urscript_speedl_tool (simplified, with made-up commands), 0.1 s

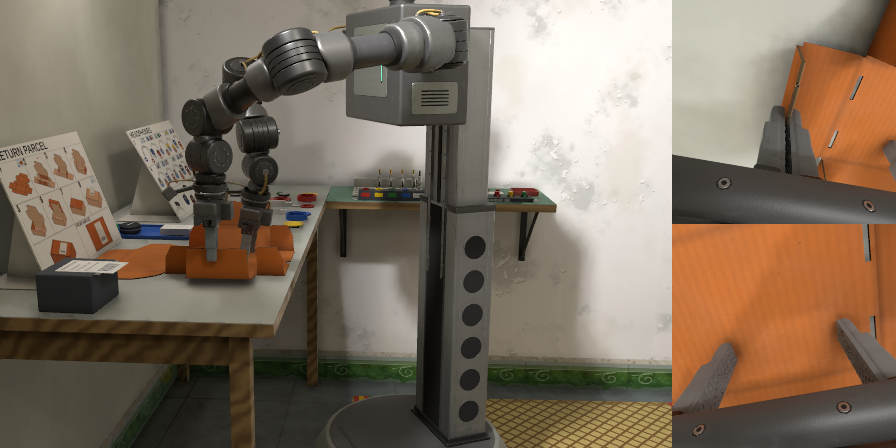R -209 442 1660, -16 99 3, 4 -2 100, 91. L -257 392 1460, 0 100 0, 5 0 100, 2. Base. Camera 459, 0 22 98, 100 0 0

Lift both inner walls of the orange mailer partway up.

right: speedl(in_tool([-0.005, 0.005, 0.048, 0.00, 0.00, 0.00]), a=5)
right: rq_move(42)
left: speedl(in_tool([0.003, 0.007, -0.014, 0.00, 0.00, 0.00]), a=5)
left: rq_move(255)
set_base([0.000, 0.000, 0.00])
